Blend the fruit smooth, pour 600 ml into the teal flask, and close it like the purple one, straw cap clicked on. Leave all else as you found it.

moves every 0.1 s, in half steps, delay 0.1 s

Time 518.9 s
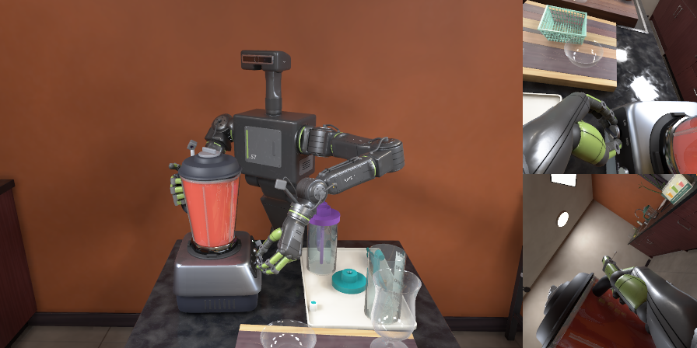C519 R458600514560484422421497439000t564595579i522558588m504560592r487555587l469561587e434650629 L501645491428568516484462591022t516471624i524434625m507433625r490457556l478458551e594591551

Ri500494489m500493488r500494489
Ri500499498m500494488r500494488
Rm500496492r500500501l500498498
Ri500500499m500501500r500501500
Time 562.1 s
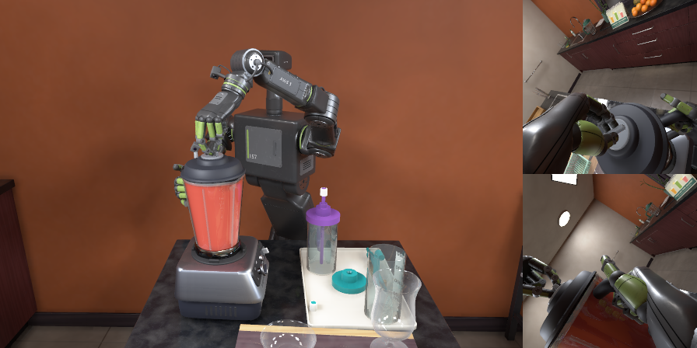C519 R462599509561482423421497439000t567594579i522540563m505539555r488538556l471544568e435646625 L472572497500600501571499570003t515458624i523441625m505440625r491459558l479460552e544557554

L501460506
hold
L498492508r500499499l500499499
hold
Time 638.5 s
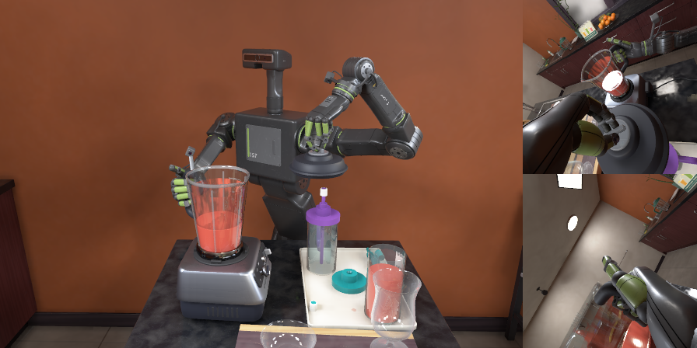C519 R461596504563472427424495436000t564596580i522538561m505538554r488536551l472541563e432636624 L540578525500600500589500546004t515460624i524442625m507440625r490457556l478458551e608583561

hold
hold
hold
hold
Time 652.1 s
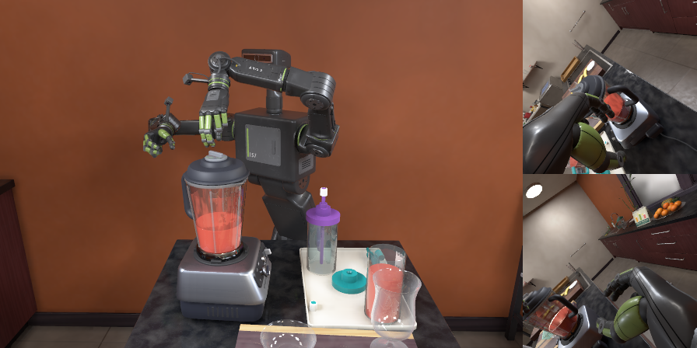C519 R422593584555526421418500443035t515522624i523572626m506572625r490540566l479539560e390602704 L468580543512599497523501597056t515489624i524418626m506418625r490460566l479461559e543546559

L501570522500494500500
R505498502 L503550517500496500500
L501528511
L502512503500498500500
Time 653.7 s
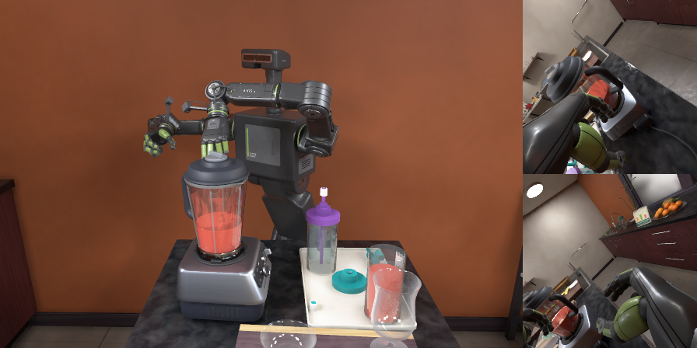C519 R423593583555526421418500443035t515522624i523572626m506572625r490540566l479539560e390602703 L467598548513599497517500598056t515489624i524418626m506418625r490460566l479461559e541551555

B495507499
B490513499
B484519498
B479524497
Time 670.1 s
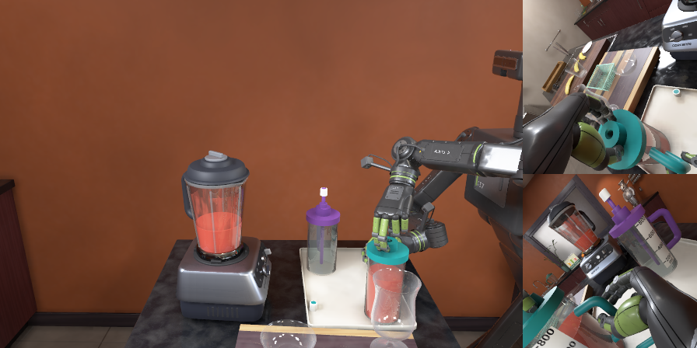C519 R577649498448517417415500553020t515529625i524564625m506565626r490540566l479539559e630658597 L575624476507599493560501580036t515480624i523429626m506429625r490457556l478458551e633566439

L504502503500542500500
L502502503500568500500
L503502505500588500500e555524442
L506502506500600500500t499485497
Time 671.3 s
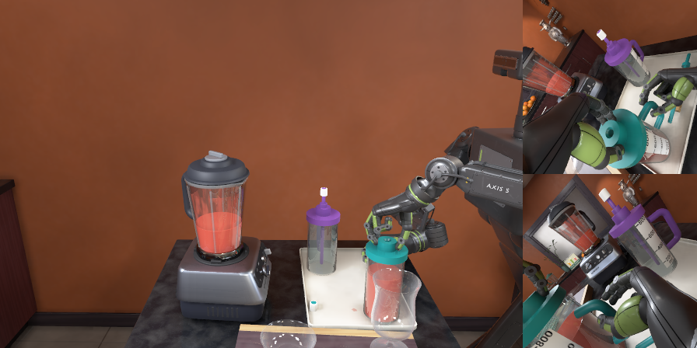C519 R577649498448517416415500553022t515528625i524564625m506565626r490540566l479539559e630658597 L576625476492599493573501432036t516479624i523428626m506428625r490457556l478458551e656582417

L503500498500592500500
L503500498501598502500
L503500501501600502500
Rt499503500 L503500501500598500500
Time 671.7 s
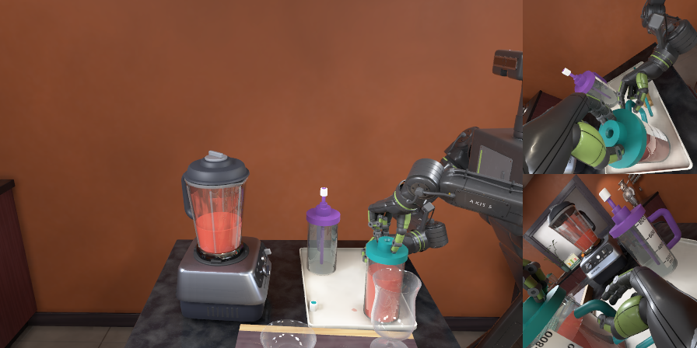C519 R577649498448517417415500553021t515528624i524564625m506565626r490540566l479539559e630658597 L576625476490599499515501401036t516479624i523428626m506428625r490457556l478458551e648587420

Rt499504500 L503500501500578500500
L503500501500554500500e457498533
L504500500500530500500
hold
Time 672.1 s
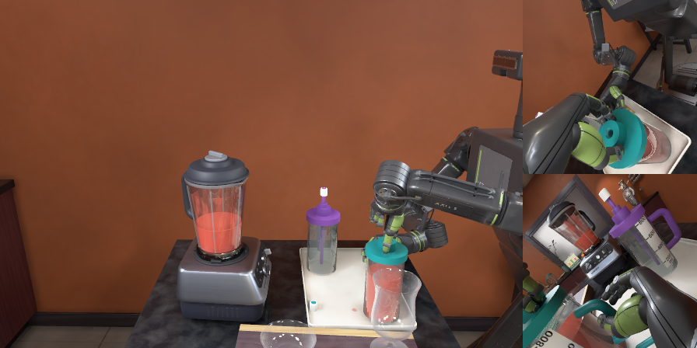C519 R577649498448517417415500553021t515529625i524564625m506565626r490540566l479539559e630658597 L576625476491599506458502409036t515479625i523429626m506428625r490457556l478458551e636588428

hold
Rt500503499
hold
hold
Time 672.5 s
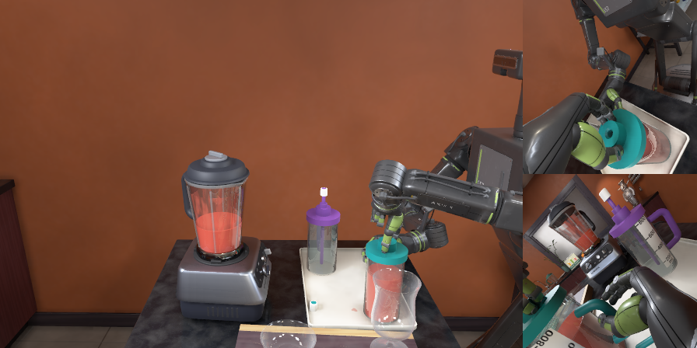C519 R577649498448517417415500553020t515529625i524564625m506565626r490540566l479539559e630658597 L576625476491599507454502411036t514479624i523429626m506428625r490457556l478458551e635588429

Rt500503499
Lt500493499i500504499m500504499
Lt500501500i500501500m500501500
Lt500502500i500498500m500498500
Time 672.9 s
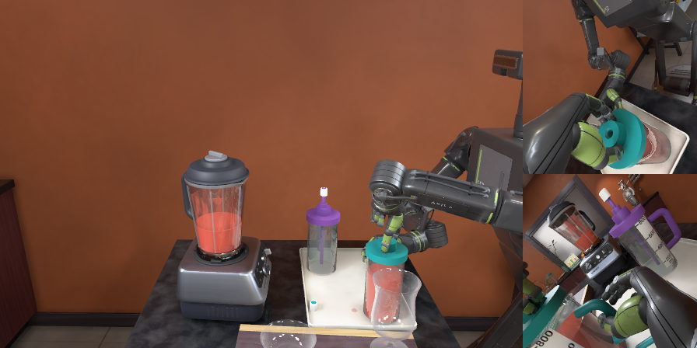C519 R577649498448517417415500553020t515529624i524564625m506565626r490540566l479539559e630658597 L576625476491599507454502411036t514480625i523429626m506428625r490457556l478458551e635588429

Lt500504500i500496500m500496500
Lt500509500i500488500m500489500r500501502l500501501
Lt501521500i500475499m500477500r500501504l501503503
Rt500503499 Lt502531498i500465497m500471500l501502505
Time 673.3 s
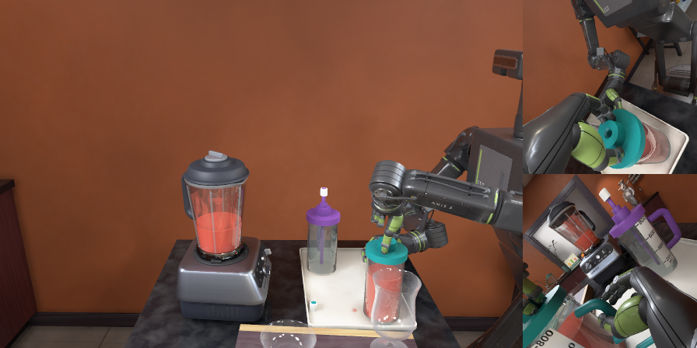C519 R577649498448517417415500553020t515530624i524564625m506565626r490540566l479539559e630658597 L576625476491599506454502411046t514484625i523424626m506423625r490458557l478459551e635588429

Lt502529495i500476496r500501506
Lt500515497i500493499r500501505l500500502
L502496503t499502500r500501505l500500502
Lt499496502r500500502
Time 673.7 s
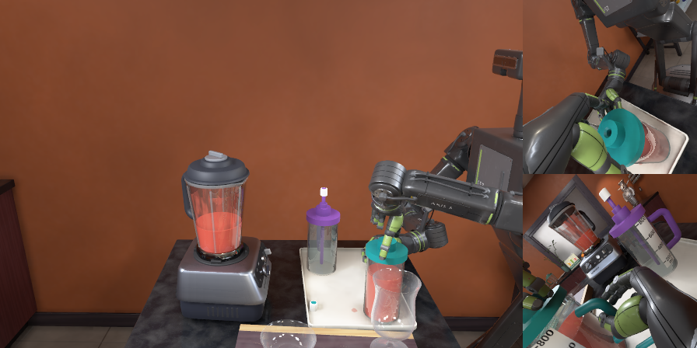C519 R576649498448517417415500553019t515531624i524564625m506565626r490540566l479539559e630658597 L576625476491599506454502411096t516517621i523393624m506394626r490459563l479461556e635588429

Rt500501500 Lr500500501l500500502
hold
Ll500500502
Rt500501500 L502496503499490498500
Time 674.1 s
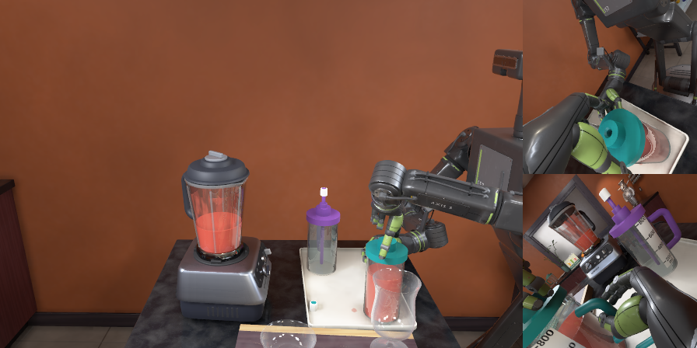C519 R577649498448517417415500553019t515530624i524564625m506565626r490540566l479539559e630658597 L576625476491599506454502411096t515513623i523394624m506394625r490460566l478461558e635588429

L501494502497472495500l501500501
Rt500501500 L501492502497448490500
Rt500501500 L501492502495426487500e538488474
L501492502498412488500
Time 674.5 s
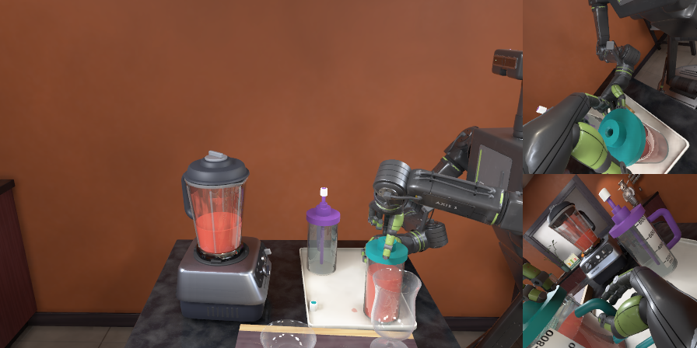C519 R576649498448517417415500553020t515530624i524564625m506565626r490540566l479539559e630658597 L576625476495600503474502403096t515512623i523394624m506394625r490460566l479461559e638588427

L502492503501406493500
L502494503501406497500
L502498503499406498500
Rt501500500 L503498505500406500500e544486480
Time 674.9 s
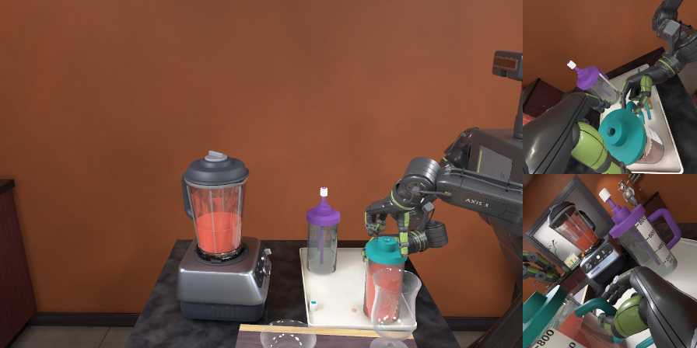C519 R577649498448517417415500553019t515530624i524564625m506565626r490540566l479539559e630658597 L576624475500600500541500409096t515512623i523394624m506394625r490460566l479461559e650586419

Rt500499500 L503498505502410499500
L502498503502414499500
L502498503500414500500
L502496503500412500500e484472513
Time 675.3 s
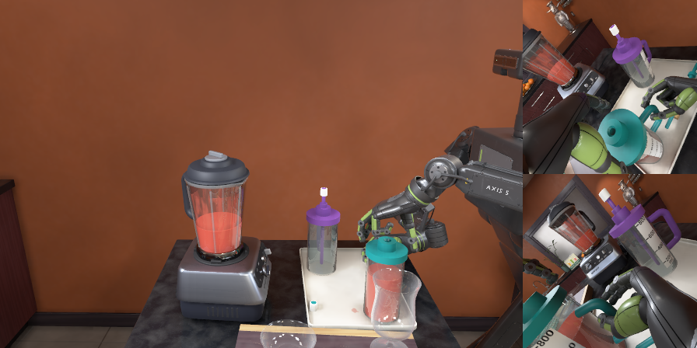C519 R577649498448517417415500553020t515529624i524564625m506565626r490540566l479539559e630658598 L576624476501600500589500455096t515512623i523394624m506394625r490460566l479461559e656583417

L501498502500408500500
L501498502500406500500
L501498502500404500500
L501498502500408500500e440462552
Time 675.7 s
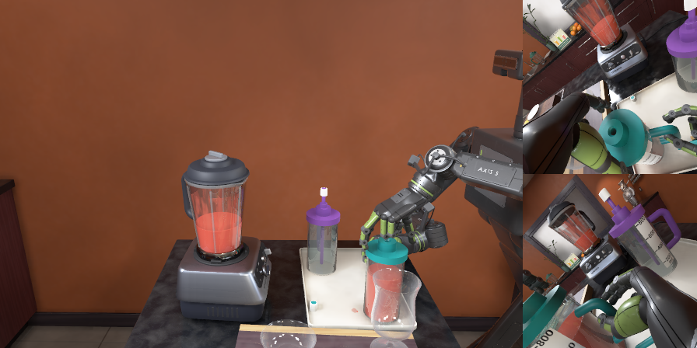C519 R577649498448517417415500553020t515529624i524564625m506565626r490540566l479539559e630658597 L576624476500600500598500521096t515512623i523394624m506394625r490460566l479461559e650577421

L501498502499428498500
L502496503499450498500
L504498503500474500500
Rt500501500 L503498501500492500500
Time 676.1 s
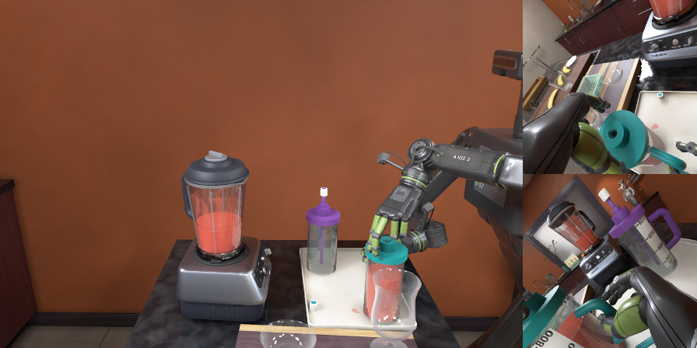C519 R576649498448517417415500553021t515529624i524564625m506565626r490540566l479539559e630658597 L576624476500600500572500569096t515512623i523394624m506394625r490460566l479461559e639571430

L503498501
hold
hold
hold
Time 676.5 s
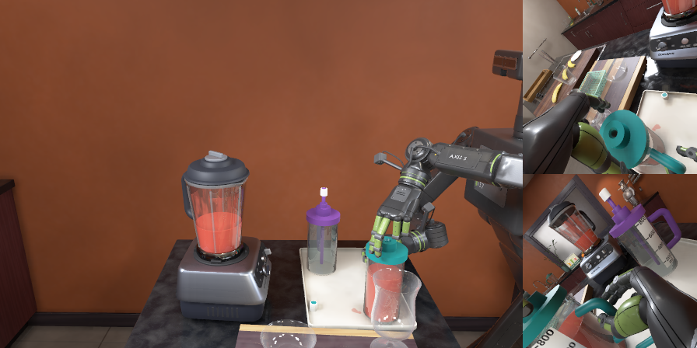C519 R577649498448517417415500553020t515529624i524564625m506565626r490540566l479539559e630658597 L576624476500600500570500572096t515512623i523394624m506394625r490460566l479461559e639570431

hold
L502498503
hold
hold
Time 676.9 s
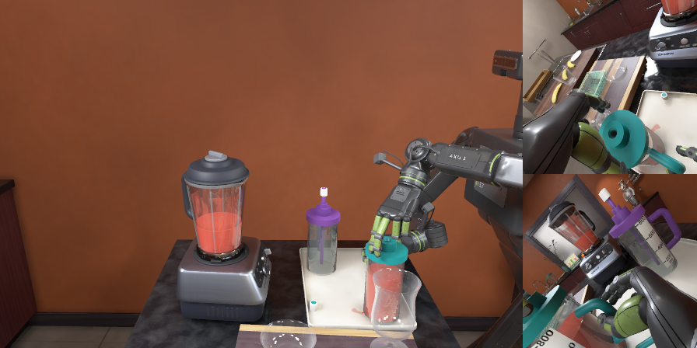C519 R577649498448517417415500553020t515529624i524564625m506565626r490540566l479539559e630658597 L576624476500600500570500572096t515512623i523394624m506394625r490460566l479461559e638570431

L502496503
hold
hold
hold
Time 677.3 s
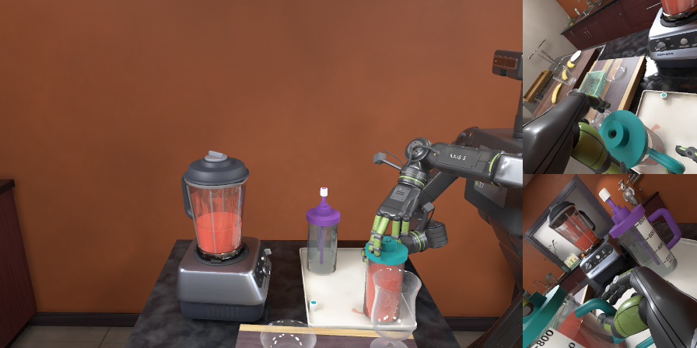C519 R577649498448517417415500553020t515529624i524564625m506565626r490540566l479539559e630658597 L576624476500600500570500572096t515512623i523394624m506394625r490460566l479461559e638570431

hold
hold
hold
hold
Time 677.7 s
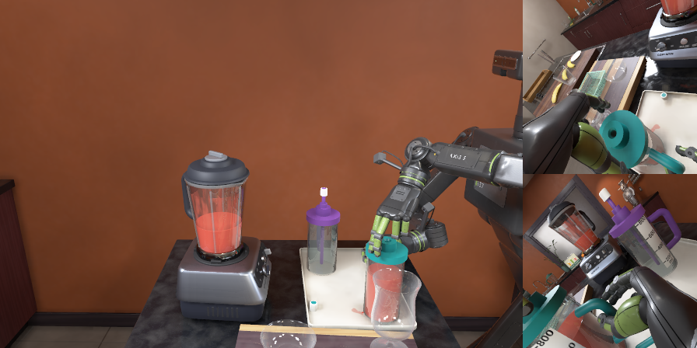C519 R577649498448517417415500553020t515529624i524564625m506565626r490540566l479539559e630658597 L576624476500600500570500572096t515512623i523394624m506394625r490460566l479461559e638570431

hold
hold
R502498503 L502500503
L503504505
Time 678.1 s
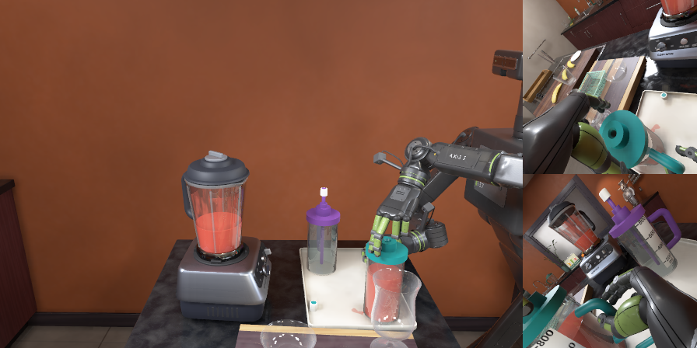C519 R577649498448517417415500553020t515529624i524564625m506565626r490540566l479539559e630658597 L576624476500600500570500572096t515512623i523394624m506394625r490460566l479461559e638570431

R503498505 L502508508
L501512506
R501498506 L500514504
L502514503
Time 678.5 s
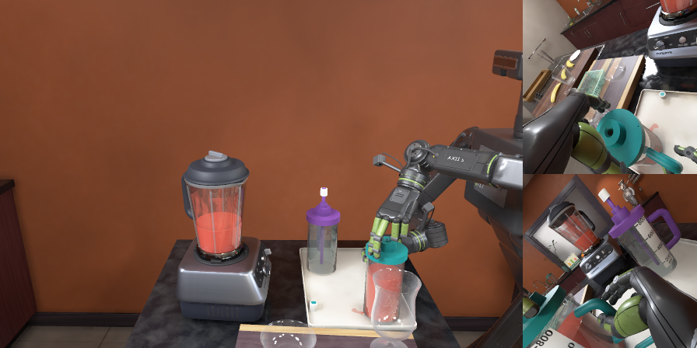C519 R577649499448517416415500553020t515529625i524564625m506565626r490540566l479539559e630658598 L576626477500600500570500572096t515512623i523394624m506394625r490460566l479461559e637571432

R503498505 L504512503
R503498505 L504508503
hold
Rt499501499
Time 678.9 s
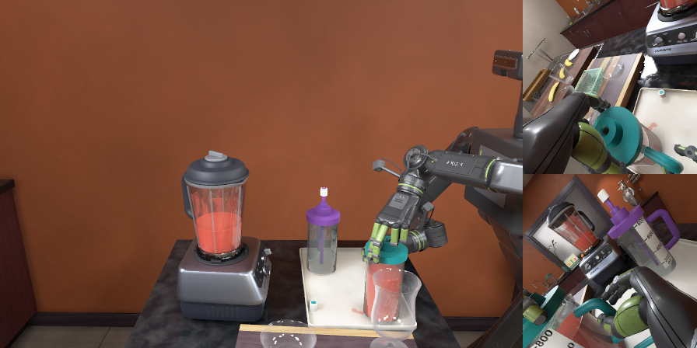C519 R577650499448517417415500553021t515529625i524564625m506565626r490540566l479539559e630658598 L576629477500600500570500572096t515512623i523394624m506394625r490460566l479461559e637573432

Lt500490502i500508502m500505500
L501498502i500508502
Rt500501500 Lt500492501i500506501m500505500
Lt500499501i500499500m500505500
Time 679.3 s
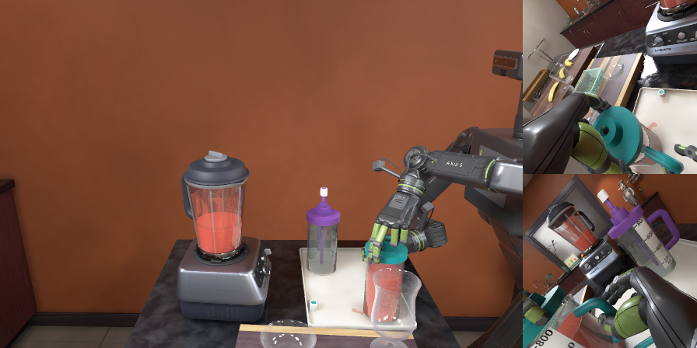C519 R577650499448517417415500553020t515529624i524564625m506565626r490540566l479539559e630658598 L576629477500600500570500572095t515508624i524399625m506398625r490460566l479461559e637573432

Lm500505500
Lt500494501i500502500m500501500
Lt500485502i500507501m500502500r500500499l500500499
Rt500499500 Lt500479502i500509501m500506500r500500497l500500497
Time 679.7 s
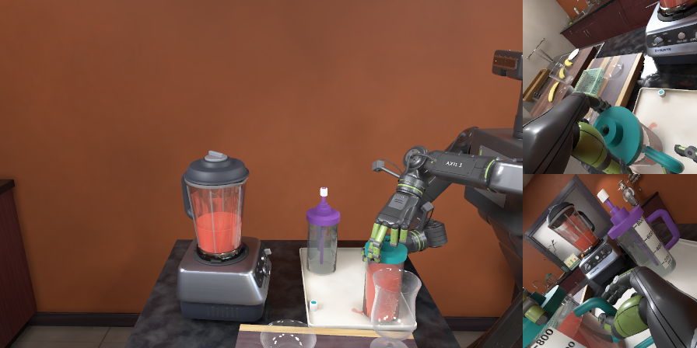C519 R577650499448517417415500553020t515530624i524564625m506565626r490540566l479539559e630658598 L576629477500600500570500572095t515509624i524398625m506400625r490460566l479461559e637573432

Lt500479502i499509502m500509500l501500497
Lt499481502i499510502r500500497
Lr500500497l501499498
Lm500510501l500500498
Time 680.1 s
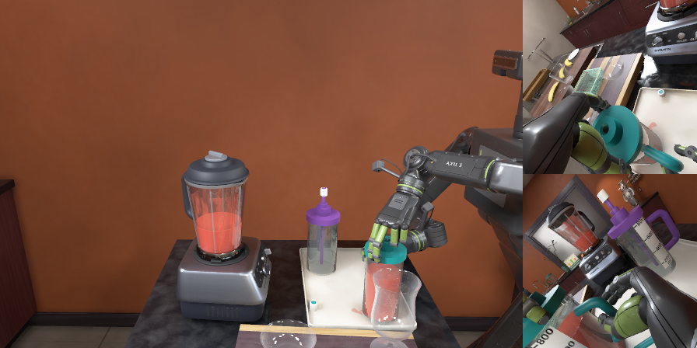C519 R577650499448517417415500553020t515529624i524564625m506565626r490540566l479539559e630658598 L576629477500600500570500572091t516505624i524399625m506400625r490460563l479461556e637573432

Lr500500497l500500498
Ll500500498
Lr500499497l500499498
hold
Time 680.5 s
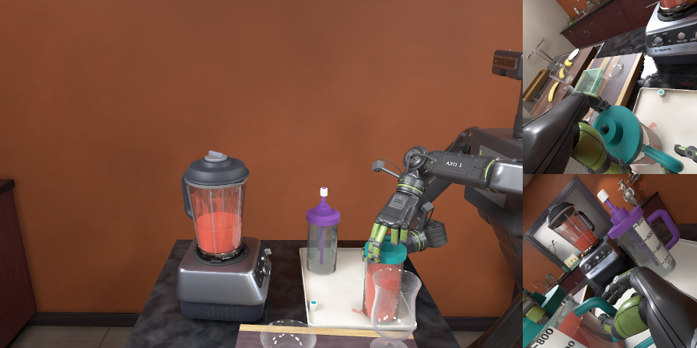C519 R577650499448517417415500553020t515529624i524564625m506565626r490540566l479539559e630658598 L576629477500600500570500572091t515505624i524399625m507400625r490460559l479460554e637573432

hold
L504498503500522500500r500499499l500499499
L503498501500550500500e534510470
L504498500500578500500
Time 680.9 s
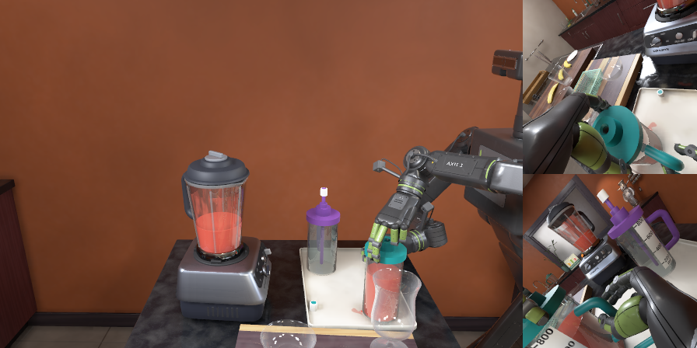C519 R577650499448517416415500553020t515529624i524564625m506565626r490540566l479539559e630658598 L575629477500600500574500567091t515505624i524399625m506400625r490459557l478459552e638573430

L505500502500598500500m500509500r499499499l500499499
Rt501501500 L504500503500602500500
Rt501502500 L503498501500598500500e553532464
L503498501501592502500
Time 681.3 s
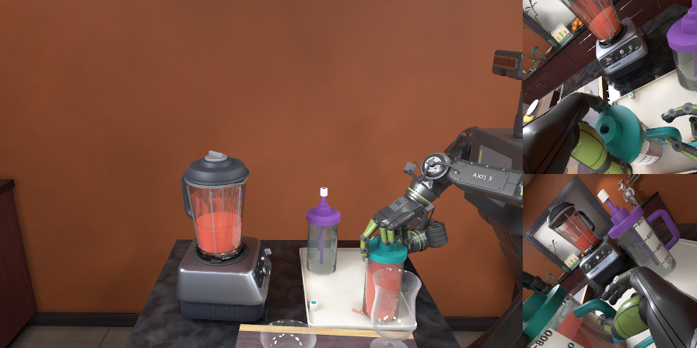C519 R577649499448517416415500553022t515528624i524564625m506565626r490540566l479539559e630658598 L576629477501600500600499507091t517505624i524399625m506400625r490458556l478458551e650580420

Rt500503500 L503500501501586502500t497482502r500499499
L502500499500584500500
L502498499500584500500
Rt499503500 L503498501502586499500e473526508
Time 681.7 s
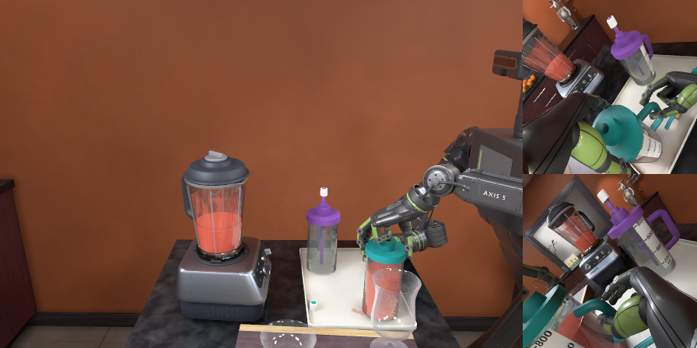C519 R577649499448517417415500553021t516528625i524564625m506565626r490540566l479539559e630658598 L576629477500600499583500445091t516504625i524398625m506399625r490457556l478458551e655584417

L503500501500590500500
L503500501499598498500t497483502i500512503m500511501
L503500501499604498500
Rt499503499 L503500501499610498500
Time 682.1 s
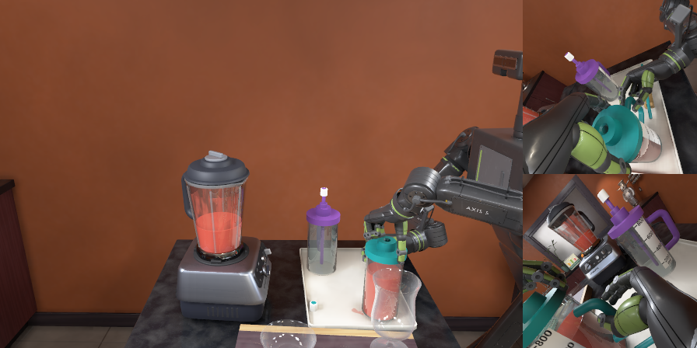C519 R577649499448517417415500553020t515529625i524564625m506565626r490540566l479539559e630658598 L576630477500600500531500405091t515504625i524398625m506399625r490457556l478458551e647589420

L503500501499606498500e419502564
L505500502499584498500
L505500502499560498500t502484502
Rt499502499 L504500500499530498500
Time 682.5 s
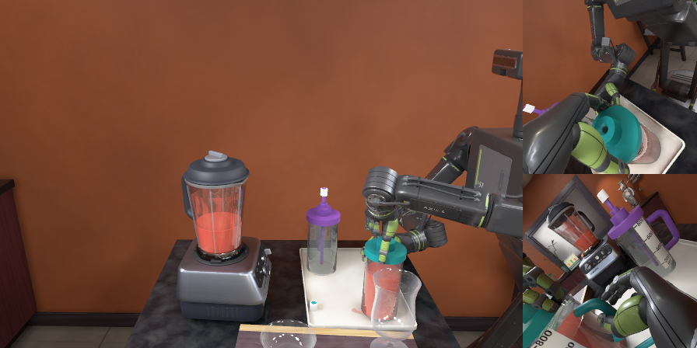C519 R576649499448517417415500553020t515530625i524564625m506565626r490540566l479539559e630658598 L575630477500600501459500409091t512504625i524398625m506399625r490457556l478458551e632590432

hold
hold
hold
Lt503483502
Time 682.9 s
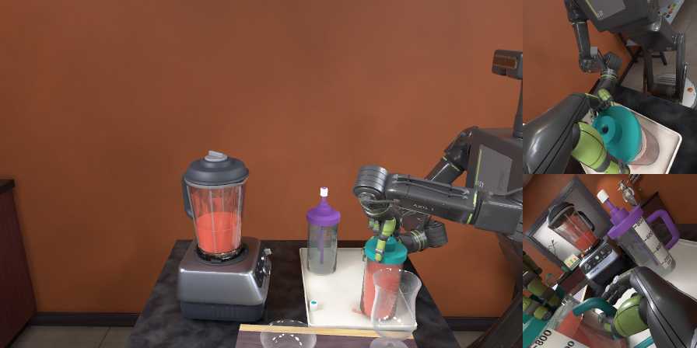C519 R577649499448517417415500553019t515530624i524564625m506565626r490540566l479539559e630658598 L576629477500600501447501415091t513505625i524398625m506399625r490457556l478458551e629590434

L503502501498500501500
R501496502t499500500 L501498502500500500500
L503498501
hold
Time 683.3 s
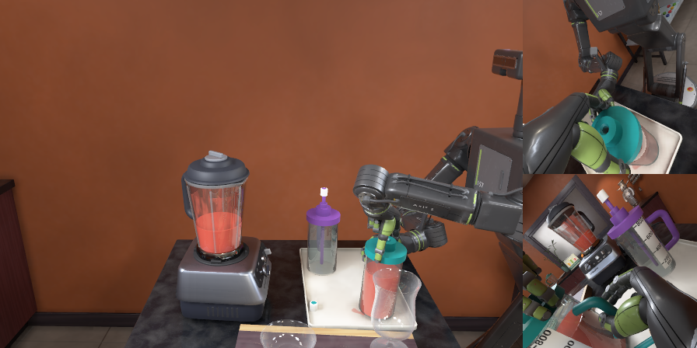C519 R576650499448517417415500553019t515531624i524564625m506565626r490540566l479539559e630658598 L575629477500600501447501415091t514505624i524399625m506399625r490457556l478458551e629590434

Rt500499500
Rt501499500
R504496503 L504498503500500500500
Lt503482502i499511502
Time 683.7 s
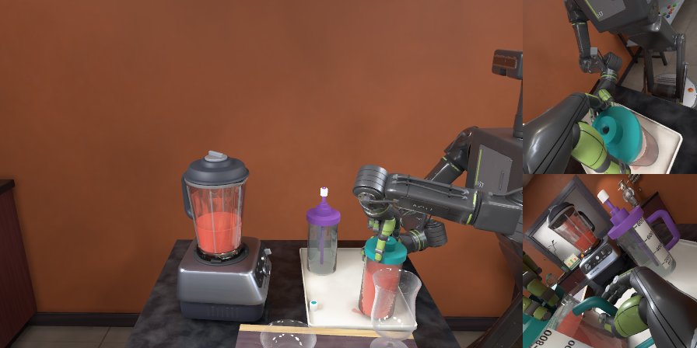C519 R577649499448517417415500553019t514530624i524564625m506565626r490540566l479539559e630658598 L575629477500600501447501415091t514506624i524399626m506400626r490457556l478458551e629590434

hold
hold
Lt502489502i500506501m500505500
L504500500497500499500t500498500i500501500m500501500
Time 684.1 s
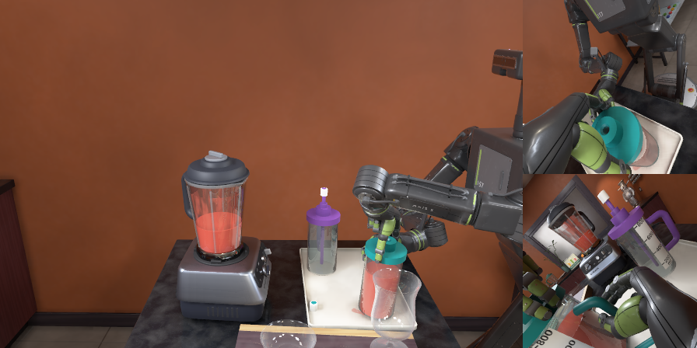C519 R577649499448517417415500553020t515530624i524564625m506565626r490540566l479539559e630658598 L575629477500600502447502415091t515506624i523400626m506400626r490457556l478458551e629590434

L503502498496498500500t499502500i500498500m500498500
Lt500503500i500497500m500496501
Lt501505499i500497499m500496500r500501501l500501501
Lm500497500r500501502l501503503
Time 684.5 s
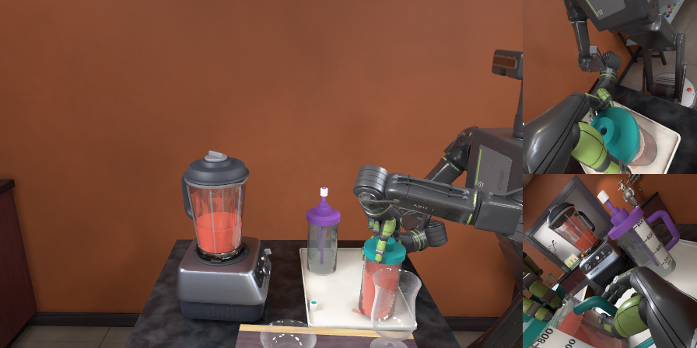C519 R577649499448517416415500553020t515530624i524564625m506565626r490540566l479539559e630658598 L576630477501600500448500415096t514509624i524396625m506396626r490457556l478458551e629590434

R501498502 Lr500502506l501503504
Li500497499r500501504l501501505
Li500496499l500500503
Lr500502503l500500502
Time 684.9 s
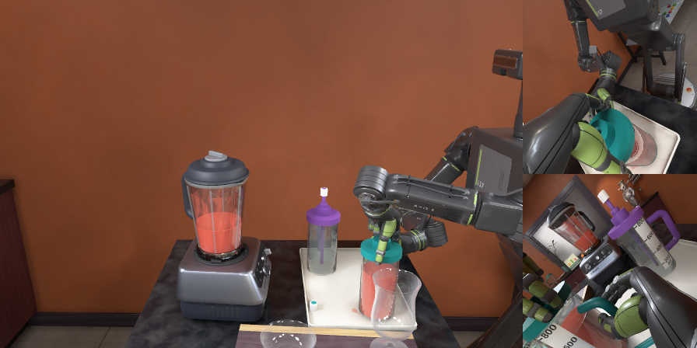C519 R577649499448517417415500553020t515530624i524564625m506565626r490540566l479539559e630658598 L576630477501600500448500415096t515512623i523397625m506394626r490459560l479461555e629590434

L504494503r500502504l500500502
L504488503i501500500
L504482503500496500500i500501500r500500502l501500502
L502476503500484500500r500499501
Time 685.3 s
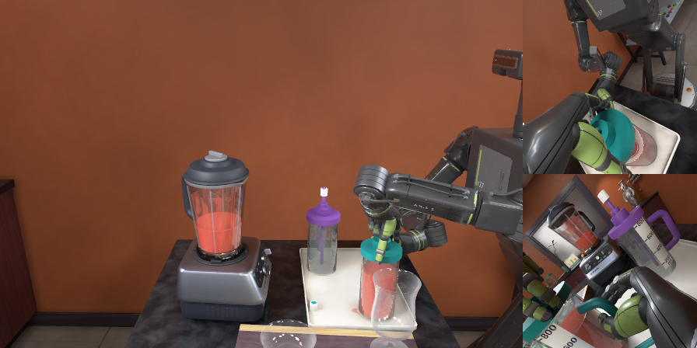C519 R577649499448517417415500553020t515530624i524564625m506565626r490540566l479539559e630658598 L576629477500600500448500415096t515513623i524393624m506394626r490461564l478461558e629589434

L502476503500460500500r500499501
L504482503500426500500r500499501l500500501
L504488500500400500500e576492439
L504492500501388502500
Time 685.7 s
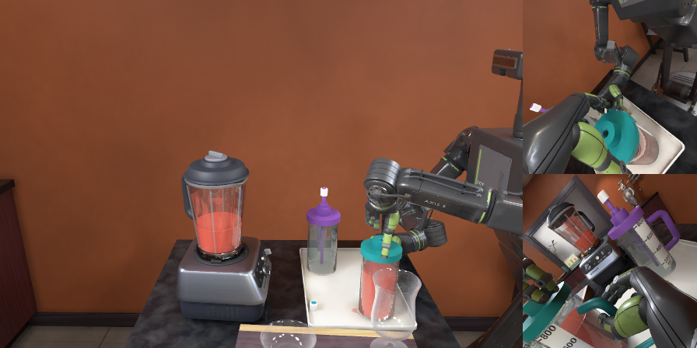C519 R576649499448517416415500553020t515530624i524564625m506565626r490540566l479539559e630658598 L575625477501600499477500403096t515513623i524394624m506394626r490460566l479461559e635589429

L504494503501388502500
L503496505501396502500
L501498506500404500500
L501498506502408499500
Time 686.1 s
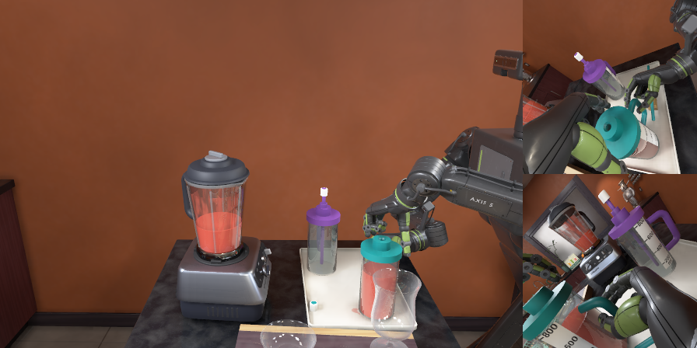C519 R577649499448517416415500553020t515530624i524564625m506565626r490540566l479539559e630658598 L576624476500600499555499416096t515513623i523394624m506394626r490460566l479461560e651587418

L502498503502410499500e516480496
L504498503500412500500
L502496503500410500500
L501498502500406500500
